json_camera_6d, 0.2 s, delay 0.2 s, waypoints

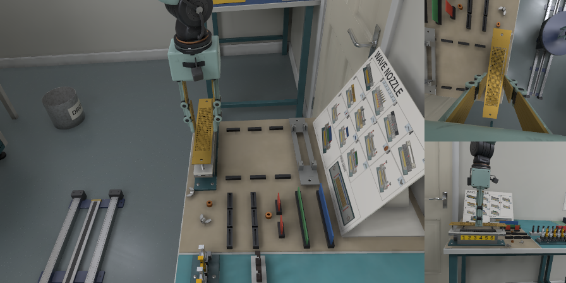R -24 -55 1012, 8 74 67, -100 3 9, 49. Camera 766, -9 -74 -67
{"arm": {"position": [-0.024, -0.055, 1.012], "rotation": [-0.040, 0.675, -0.737, -0.996, 0.035, 0.086], "gripper": 0.049}}

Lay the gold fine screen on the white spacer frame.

{"arm": {"position": [-0.024, -0.054, 1.013], "rotation": [-0.040, 0.676, -0.736, -0.996, 0.034, 0.085], "gripper": 0.040}}
